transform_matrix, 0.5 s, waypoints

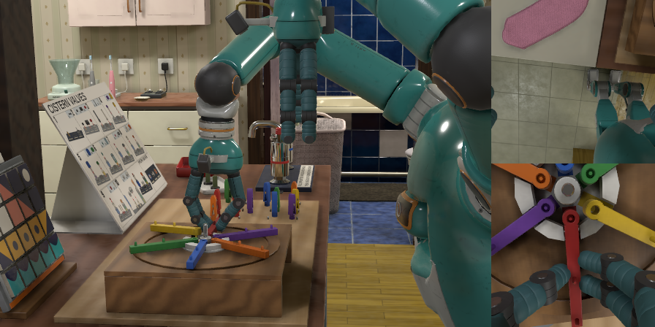R 483 -50 98, 5 -1 -100, 99 -12 5, 6, tips 0 -11 146, 12 12 147, -12 12 146. L 345 296 324, 0 0 -100, 0 -100 0, 126, tips 0 75 145, 12 -74 147, -12 -74 147. Base. Camera 353 1223 466, 6 -98 -20, -100 -6 -2
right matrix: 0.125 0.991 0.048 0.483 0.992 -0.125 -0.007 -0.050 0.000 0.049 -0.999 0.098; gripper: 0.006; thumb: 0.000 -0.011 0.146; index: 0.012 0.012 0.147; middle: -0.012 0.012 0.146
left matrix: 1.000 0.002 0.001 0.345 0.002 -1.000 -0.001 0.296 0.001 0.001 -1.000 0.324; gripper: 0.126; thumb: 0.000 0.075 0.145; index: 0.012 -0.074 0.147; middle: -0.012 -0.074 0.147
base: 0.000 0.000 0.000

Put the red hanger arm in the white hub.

right matrix: 0.125 0.991 0.049 0.483 0.992 -0.125 -0.006 -0.050 0.000 0.049 -0.999 0.100; gripper: 0.013; thumb: 0.000 -0.015 0.146; index: 0.012 0.016 0.147; middle: -0.012 0.016 0.147
